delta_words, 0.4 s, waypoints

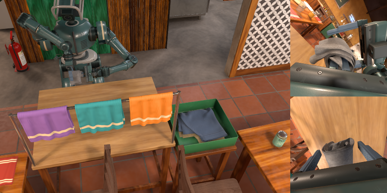R -483 1194 1437, 8 94 -34, -20 35 91, 107. L -465 1191 1440, -98 -1 -22, -16 -67 72, 4. Base. Camera 2242, 1 69 72, 100 -1 0

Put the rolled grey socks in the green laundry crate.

R right 1 down 11 near 5 tipaway 0 L right 0 tipaway 0 close 1 B500500500
